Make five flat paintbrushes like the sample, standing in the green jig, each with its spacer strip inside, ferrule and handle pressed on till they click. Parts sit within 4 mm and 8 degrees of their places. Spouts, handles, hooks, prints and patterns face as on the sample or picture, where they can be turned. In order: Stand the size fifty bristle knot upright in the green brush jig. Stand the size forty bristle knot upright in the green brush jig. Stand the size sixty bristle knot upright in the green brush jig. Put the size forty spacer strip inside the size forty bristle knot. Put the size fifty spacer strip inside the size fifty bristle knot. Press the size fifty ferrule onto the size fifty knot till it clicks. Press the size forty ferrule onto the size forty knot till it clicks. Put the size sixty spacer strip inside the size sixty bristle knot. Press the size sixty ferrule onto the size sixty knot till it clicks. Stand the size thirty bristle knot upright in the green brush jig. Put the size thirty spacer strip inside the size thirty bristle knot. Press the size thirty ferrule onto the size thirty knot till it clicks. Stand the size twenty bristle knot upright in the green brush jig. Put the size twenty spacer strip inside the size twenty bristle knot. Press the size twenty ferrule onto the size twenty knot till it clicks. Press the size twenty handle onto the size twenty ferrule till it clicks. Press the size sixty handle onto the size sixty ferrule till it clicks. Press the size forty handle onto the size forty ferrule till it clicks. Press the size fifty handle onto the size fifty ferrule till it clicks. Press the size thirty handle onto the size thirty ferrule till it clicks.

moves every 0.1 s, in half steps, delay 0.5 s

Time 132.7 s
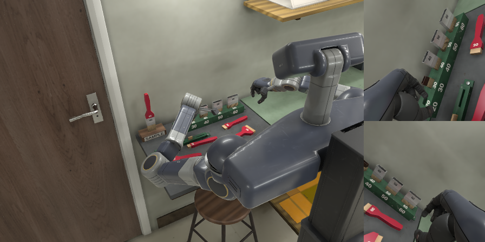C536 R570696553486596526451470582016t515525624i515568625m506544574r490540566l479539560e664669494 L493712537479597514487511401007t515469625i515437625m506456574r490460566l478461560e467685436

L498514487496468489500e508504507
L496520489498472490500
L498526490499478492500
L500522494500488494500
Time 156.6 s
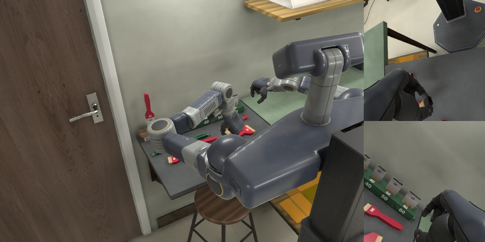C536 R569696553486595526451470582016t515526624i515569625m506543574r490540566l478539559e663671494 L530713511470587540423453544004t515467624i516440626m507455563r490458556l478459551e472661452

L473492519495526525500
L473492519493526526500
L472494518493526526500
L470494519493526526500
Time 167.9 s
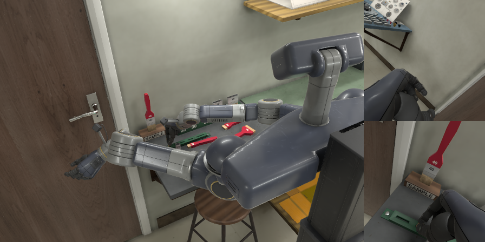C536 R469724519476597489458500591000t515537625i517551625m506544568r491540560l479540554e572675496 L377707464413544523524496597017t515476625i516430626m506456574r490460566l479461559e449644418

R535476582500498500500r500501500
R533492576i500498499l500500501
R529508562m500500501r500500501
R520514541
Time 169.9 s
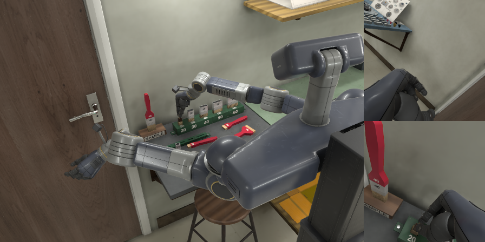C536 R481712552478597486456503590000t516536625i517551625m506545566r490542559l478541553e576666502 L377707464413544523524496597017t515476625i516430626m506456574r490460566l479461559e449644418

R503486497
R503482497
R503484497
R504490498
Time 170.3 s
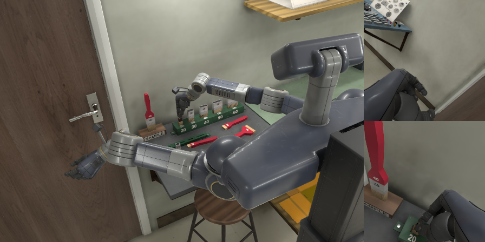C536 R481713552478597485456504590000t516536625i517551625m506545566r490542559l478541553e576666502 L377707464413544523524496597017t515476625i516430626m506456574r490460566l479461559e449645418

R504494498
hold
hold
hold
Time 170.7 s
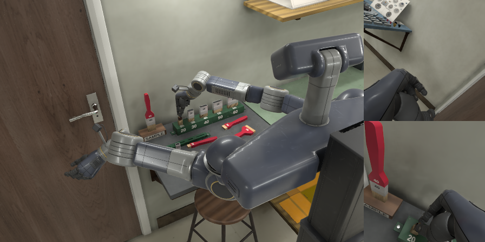C536 R481710552478597486456504590000t516536625i517551625m506545566r490542559l478541553e576665502 L377707464413544523524496597017t515476625i516430626m506456574r490460566l479461559e449645418

R504504498t502519493i502492496m500499501r500500501
R504512498t503530486i504481490
R504520498t505538480i506472483m500500499r500500499l501500499
R503524497t505536481i506470482m500501498r500501498
R503526497i507467481m500500497r500501497l500501498
R504530498m500501498
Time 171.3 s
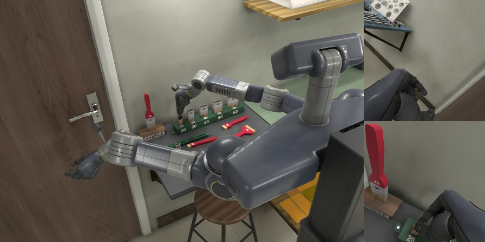C536 R481709552478597486456504590000t516536625i517551625m506545566r490542559l478541553e576665502 L377707464413544523524496597017t515476625i516430626m506456574r490460566l479461559e449644418

R506530500m500501498
R506530500
Rt503533483i507466480
hold
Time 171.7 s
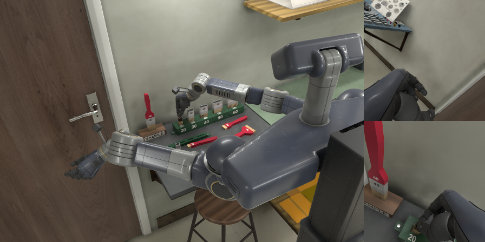C536 R481713552478597486456503590000t516541624i516553626m506544566r490542558l479541553e576667502 L377707464413544523524496597017t515476625i516430626m506456574r490460566l479461559e449644418

hold
R506530500
hold
R506524500
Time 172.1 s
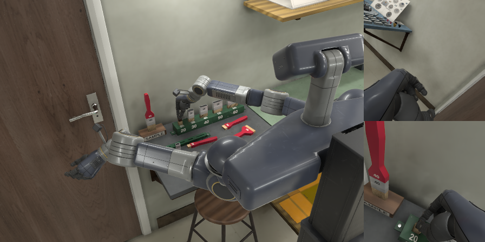C536 R480715552477596486456502590000t516541624i516553626m506545563r490543556l478542551e575668501 L378706464413544523524496597017t515476625i516430626m506456574r490460566l479461559e449645419

R506516500t502525488i505473486
R506508500t501509497i502490497
R506502500t500499500i500501500e499492502
R506500500t500498500i499502500
Rt500498500i499503500
Rt500497500i499504500
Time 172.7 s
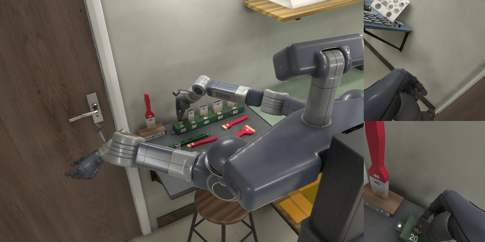C536 R480715552477596486456503590000t516541624i517553626m506545563r490543556l478542551e575668501 L378707464413544523524496597017t515476625i516430626m506456574r490460566l479461559e449645419

Rt499494500i499507499m500498504r500499502l501498502
Rt498493500i499505499m500499504r500498507l500499503
Rt498494500i500503500m500500505l500498505
R503498497t499497500i500503500m500500503r500499503
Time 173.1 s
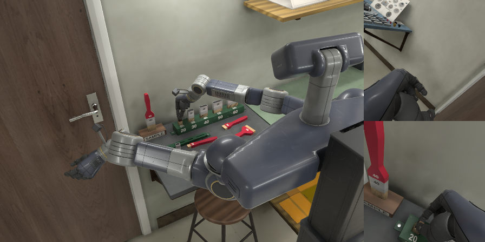C536 R480715552478597485456504590000t516538624i517554626m506545563r490543556l478542551e575667502 L377707464413544523524496597017t515476625i516430626m506456574r490460566l479461559e449645419

R503494497t500499500r500500502
R504492495t500501500m500498504r500500502l501500502
R502486494m500500505
R502484494t500504500i500498500r500500502l501500503
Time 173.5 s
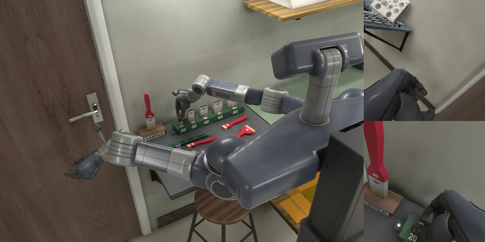C536 R481715552478597485456504590004t516533624i516560625m506544566r490541559l478541553e576667502 L377707464413544523524496597017t515476625i516430626m506456574r490460566l479461559e449644418

R502486494t500504500i500497500m500501502
R504490495t500504500
Rt500504500i500497500
Ri500497500
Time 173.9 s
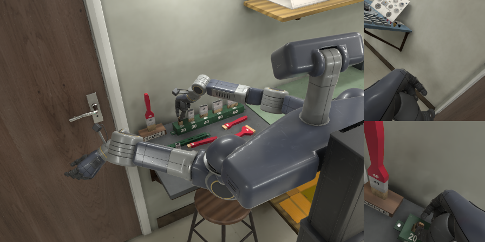C536 R481714552478597485456504590008t515530624i516563625m506543570r490540564l478539557e576667502 L377707464413544523524496597017t515476625i516430626m506456574r490460566l479461559e449644418

Rt500503500i500497500
Rt500504500i500496500
hold
Rt500504500i501496500
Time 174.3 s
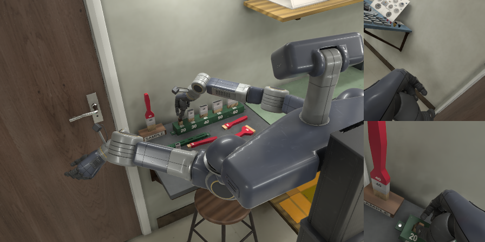C536 R481712551478597486456504590003t515534624i516561625m507544574r490540566l479539560e576666502 L377707464413544523524496597017t515476625i516430626m506456574r490460566l479461559e449644418

R504498498499500502500t500504500i501496500
R506498500495500512500i501496500
R509498502492500519500t500505498i500495498l500500499
R511500502490500521500t501508497i501492497m500500497r500500497l500500497
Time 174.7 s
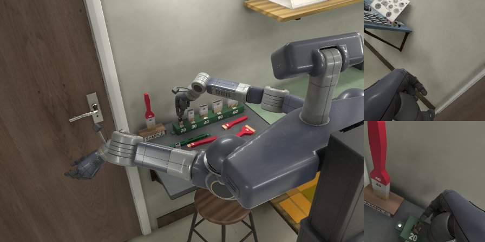C536 R481712551478597485456504590000t515538624i516557625m507544574r490540566l479539560e576666502 L377707464413544523524496597017t515476625i516430626m506456574r490460566l479461559e449644418

R508498499490500521500t500505498i500495498
R503498497494500513500t500505499m500500497r500500497l500500497
R498500496m500500497r500500497
R495502493t501504499i501496499r500501498l500501498
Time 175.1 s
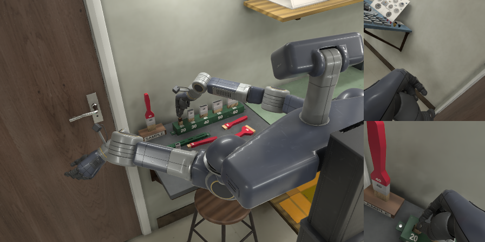C536 R481712551475595484456503590000t515541625i517554626m507544574r490540566l479539560e578667503 L377707464413544523524496597017t515476625i516430626m506456574r490460566l479461559e449644418

R497502495
R500502497m500500499
R503504500t500504498
R506506500
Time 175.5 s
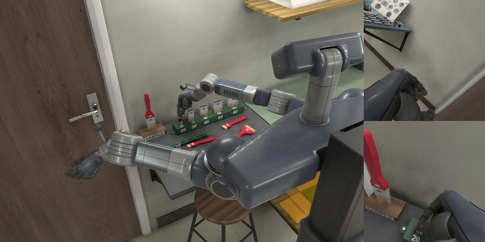C536 R481711551463590478455503589000t515542624i516553625m507544571r490540563l479539557e584672505 L377707464413544523524496597017t515476625i516430626m506456574r490460566l479461559e449644418

R506504500
R506502500t500506498i501494498
Rm500500501l501500501
Rr500500501
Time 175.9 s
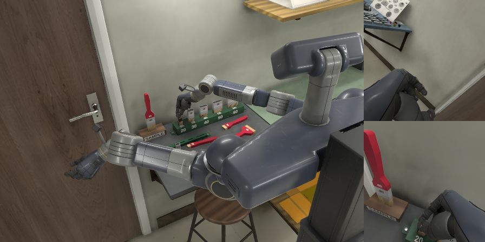C536 R480712551462590478455503589000t515542624i517553626m507544569r490541561l478540555e583672504 L377707464413544523524496597017t515476625i516430626m506456574r490460566l479461559e449644418

Rt501508498i501493497m500500502l500499501
R504502498
R506506500
R506512500t500507498r500500501
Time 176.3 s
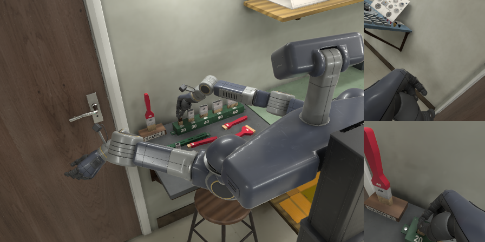C536 R480713551462590478455503589000t515542624i517553626m507544568r490541561l478540555e583672504 L377707464413544523524496597017t515476625i516430626m506456574r490460566l479461559e449644418

R507522501
R510530503500500500500
R510528503t500508497i501493498
R511532502t500509497i501492498
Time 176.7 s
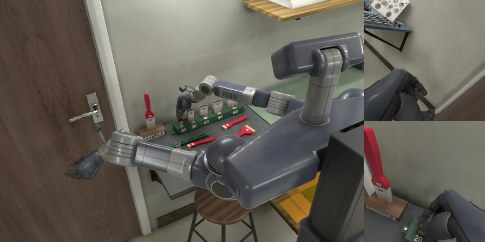C536 R480713551462590478455503589000t516543624i517553625m507544570r490541562l478540556e583673504 L377707464413544523524496597017t515476625i516430626m506456574r490460566l479461559e449644418

Rt500511496i501490497m500500499r500500499
R510532503t499512496i501489496
Rt499514495i501488495
Rt499515494i501487494m500500499l500501500
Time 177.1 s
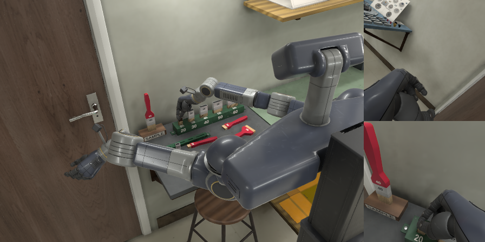C536 R480715551461590479455502589000t517543624i518552625m507544570r490541562l479539556e583674504 L377707464413544523524496597017t515476625i516430626m506456574r490460566l479461559e449644419

R511530502t500517494i502486494r500500499
R513524503t500518493i503485494m500500499
R513516503496502499500i502485493
R510508501t498511495i497489495m500500501r500500501l500500501
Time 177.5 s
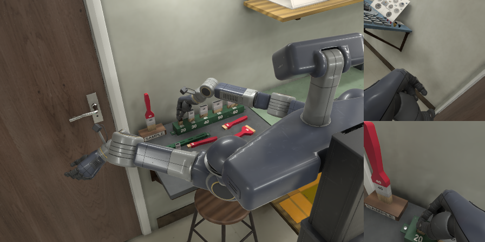C536 R480715551462590479454501589000t517541625i518551625m507544569r490541562l479539555e583674504 L377707464413544523524496597017t515476625i516430626m506456574r490460566l479461559e449645419

R509502502t496499498i491501498m500499504r500500502l500500502
R509500502t497491500i492509500m500500505
R507502501t497491501i496510501m500500504r500500502l500500502
Rt499493501i498510502r499500503l500499503
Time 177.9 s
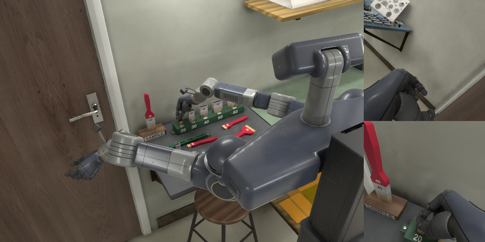C536 R481715551462590479454502589000t519543625i525550625m507544568r490541561l479540554e583674504 L377707464413544523524496597017t515476625i516430626m506456574r490460566l479461559e449645419

Ri498509501
Ri497507501r500500502l500499504
Ri499501500r500499502
Ri500498500r500499502l500500503
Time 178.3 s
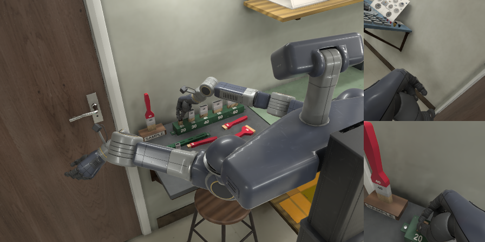C536 R480715551462590478455503589000t516538624i518553624m507544573r490541562l479540556e584674504 L377707464413544523524496597017t515476625i516430626m506456574r490460566l479461559e449645419

R506504500t500498500i500499500r500499502
R506498500e502492504
R505488497t500498500i500501500e503490505
R503472490500502500500
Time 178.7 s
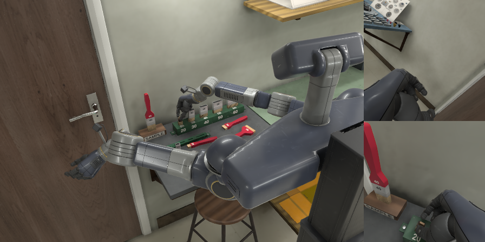C536 R481714551462590478455503589006t515533625i515564626m507544574r490541565l479539560e584674504 L377707464413544523524496597017t515476625i516430626m506456574r490460566l479461559e449644419

R499460473501502498500t500497500i500503500l500500499
R497464448504502495500t500494500i499506500r500501499l500500498
R496476425505504491500
R493492410506506490500i500503500
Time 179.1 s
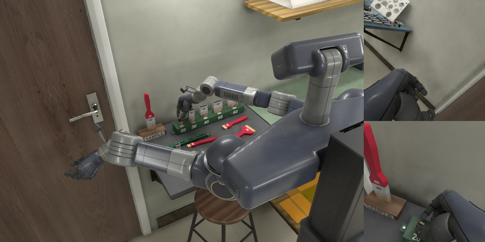C536 R481714551463590478455503589007t515531625i515562626m507544574r490540567l479539562e584673505 L377707464413544523524496597017t515476625i516430626m506456574r490460566l479461559e449645419

R493506404506506490500e487500494
R493522407508506488500e478502489
R494532415508506488500e472506484
R496542431505506491500
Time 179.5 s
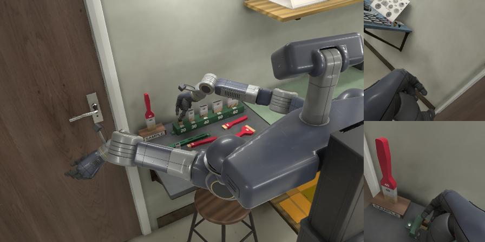C536 R481707543465592481457502590013t515527625i515567626m507544574r490540567l478539560e586671506 L377707464413544523524496597017t515476625i516430626m506456574r490460566l479461559e449644418

R498544451504504493500
R499532473
R502520491
R503508500500500500500
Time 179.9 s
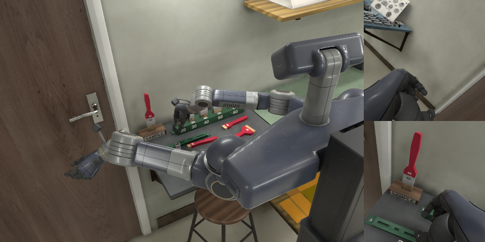C536 R479710523472595488462501592016t515525625i515568626m507544574r490540566l478539560e584671505 L377707464413544523524496597017t515476625i516430626m506456574r490460566l479461559e449644418

hold
hold
R503504497
R504510498
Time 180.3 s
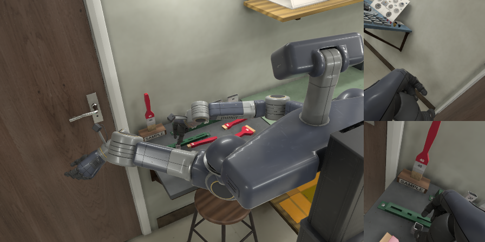C536 R478719514476597491464500593016t515525625i515568626m507544574r490540566l478539560e579675502 L377707464413544523524496597017t515476625i516430626m506456574r490460566l479461559e449644418

R504516498
R503522500
R503524500
R503522500t500506500i500495500
R504514498i500494500
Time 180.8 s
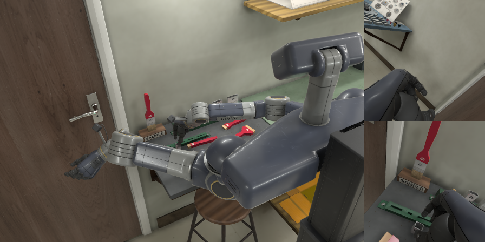C536 R478720514476597491464500593016t515525625i515568626m507544574r490540566l478539560e579675501 L377707464413544523524496597017t515476625i516430626m506456574r490460566l479461559e449644418

R503508497t500506500i500493500
Rt500505500i500493500
Rt500505500i501493500
R503498500t500501499i501496499
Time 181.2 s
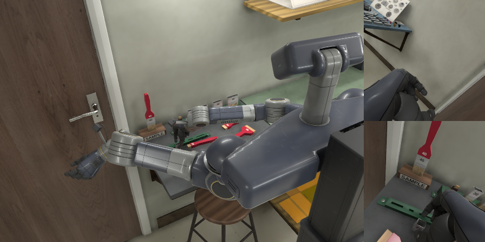C536 R478725514476597491464500593016t515525625i515568626m507544574r490540566l478539560e580678500 L377707464413544523524496597017t515476625i516430626m506456574r490460566l479461559e449644418

Rt500505498i501494497r500500499l501500499e496494502
Rt501510497i501490496m500500497r500500497l501500497
Rt502513496i502489496
R503496500m500500497r500500497l501500497
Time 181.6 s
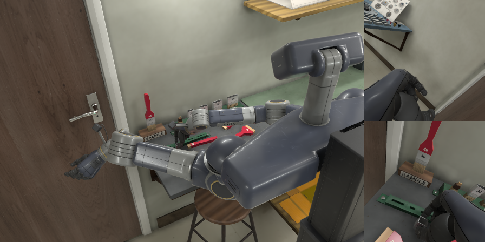C536 R479727514476597491464500593005t515532625i515560626m507544574r490540566l478539560e580679500 L377707464413544523524496597017t515476625i516430626m506456574r490460566l479461559e449644418

R503488500t501510497i501490497m500500497r500500497l501500497
R503478500i501491497m500500497r500500497
R502458504t501509498m500500497r500500497l500500498
R502440513m500500497r500500497l500500498
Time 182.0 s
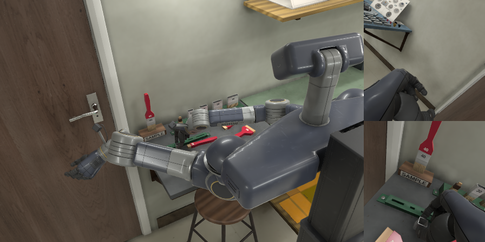C536 R479727514476597491464500593004t515532624i516558625m507544573r490540565l479539559e580678500 L377707464413544523524496597017t515476625i516430626m506456574r490460566l479461559e449645418

R505428531499498502500m500500497l500500498e503462515
R507424551497496500500t501509498i501492498m500500497r500501498l500501498
R508432570498496499500m500500497
R509444582498496499500
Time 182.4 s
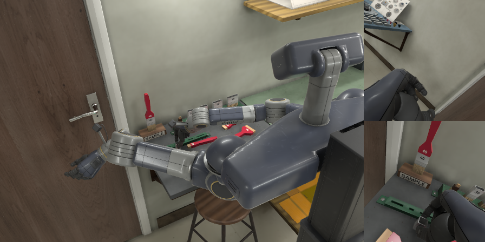C536 R479724515476597491464500593004t515533624i516559625m507544569r490540561l479539555e580677501 L377707464413544523524496597017t515476625i516430626m506456574r490460566l479461559e449644418

R508462592500496500500m500501498r499501499l500501499
R509478594500496500500
R509496584500496500500
R508510565r500502499l500501500
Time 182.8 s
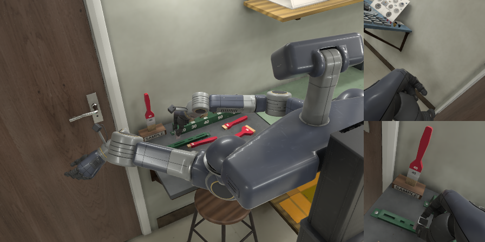C536 R479708523476597489462501593004t515533624i516559626m507544565r490541558l479540552e580668504 L377707464413544523524496597017t515476625i516430626m506456574r490460566l479461559e449644418

R506516539502498501500
R504514517
R505508504
hold
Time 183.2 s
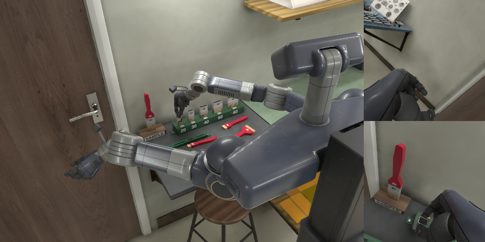C536 R480701542478597488460502592004t515533625i516559626m507545563r490541557l478541551e579664504 L377707464413544523524496597017t515476625i516430626m506456574r490460566l479461559e449644418

hold
R504500495504506501500e500496503
R505504494506510502500
R505510494504506501500
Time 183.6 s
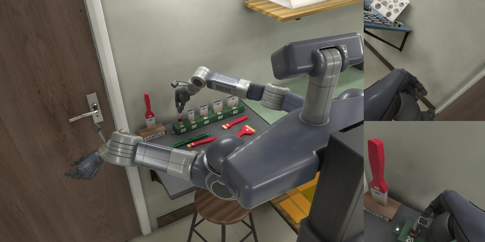C536 R481704552478597487458502591004t515533625i516559626m507545563r490543556l478542551e577664503 L377707464413544523524496597017t515476625i516430626m506456574r490460566l479461559e449644418

R505518497
R504518498
R504514498
R503512497
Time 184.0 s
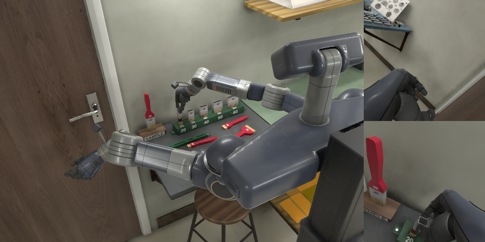C536 R481705552477597489460501592004t515533625i516559626m507545563r490543556l478542551e577664504 L377707464413544523524496597017t515476625i516430626m506456574r490460566l479461559e449644418

R503512497
R503514500
R503514500
hold
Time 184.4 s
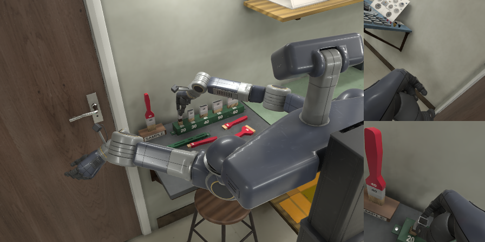C536 R481708551477597492462499593004t515533625i516559626m507545563r490543556l478542551e578666504 L377707464413544523524496597017t515476625i516430626m506456574r490460566l479461559e449644418

hold
R504502498
hold
Rt502511496i502488496m500500501r500500501
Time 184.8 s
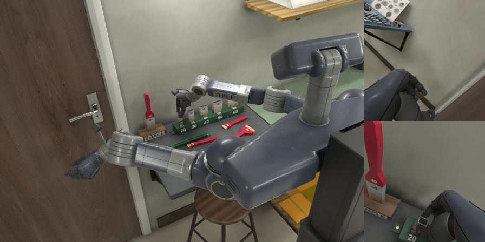C536 R481712551477597492462499593004t515533625i516559626m507545563r490543556l478542551e578667503 L377707464413544523524496597017t515476625i516430626m506456574r490460566l479461559e449644418

R504506498t503522491i504478490m500499502r500499501l501499501
R504512498t504532485i507468483
R504522498t504533484i505467482m499500500
R504532498r500501499l500501499
R504538498
R506542500t504532485m500500499
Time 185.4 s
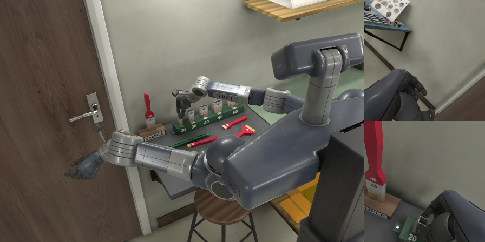C536 R481713551476597492462499593004t515533624i516559626m507545563r490543556l478542551e578668503 L377707464413544523524496597017t515476625i516430626m506456574r490460566l479461559e449645418

hold
R507540498
hold
hold
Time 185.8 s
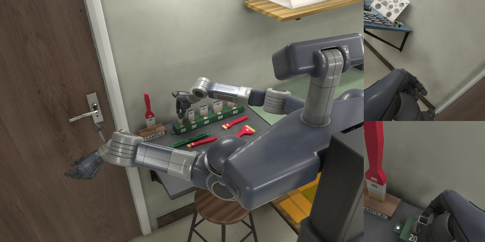C536 R481714551475597493462497592002t515535623i517558625m506545564r490543557l478542551e578669503 L378706464413544523524495597017t515476625i516430626m506456574r490460566l479461559e449645419

R505542497
R505546497
R507548498
R507550498
hold
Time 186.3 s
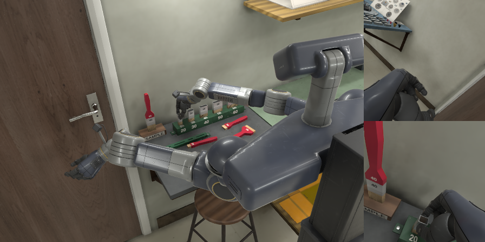C536 R481714551474596493462497592002t515535623i517558625m506545563r490543556l478542551e578669503 L378706464413544523524496597017t515476625i516430626m506456574r490460566l479461559e449645419

hold
R507538498
R507526498t503524490i504474488
R504514498t501509497i501491497
R505504497t500499500i500501500
Rt500499500i500502500
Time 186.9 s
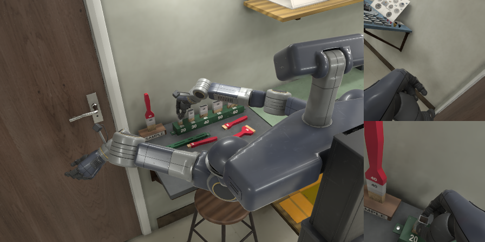C536 R481714551474596493462496592002t515535623i517558625m506545563r490543556l478542551e578669502 L378706464413544523524495597017t515476625i516430626m506456574r490460566l479461559e449645419

R505504497t500497500i500503500
Ri499503500
Rt500498500
Ri499502500m500499503r500499502l500499502
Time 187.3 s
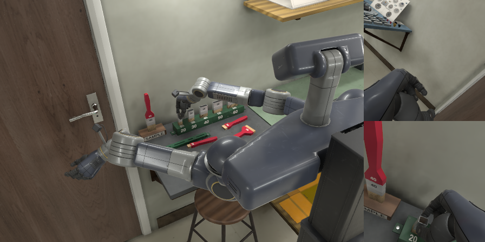C536 R481714551476597492462498593003t515534623i517559626m506545563r490543556l478542551e578669503 L377707464413544523524496597017t515476625i516430626m506456574r490460566l479461559e449645419

Rm500500504r500498504
R504492498t500495501i500505500m500497505r500497504l501498505
R503484497m500499507r500499505l500499503
R508472494m500500505r500499504e505484507
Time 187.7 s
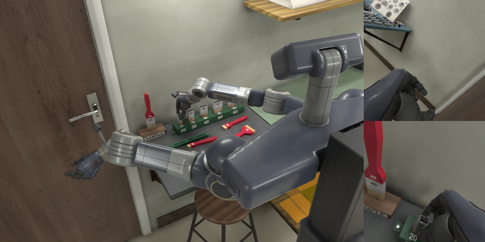C536 R481714551477597492462499593008t515531623i516563626m506545563r490543556l478542551e578669503 L377707464413544523524496597017t515476625i516430626m506456574r490460566l479461559e449645418

R517462486499500502500i499501500m500501504r500500504l501499503
R539466473497502503500r500500502
R560480454497502503500m500500502r500500502l501499503
R575498443496502505500
R579514439498502506500e588540515
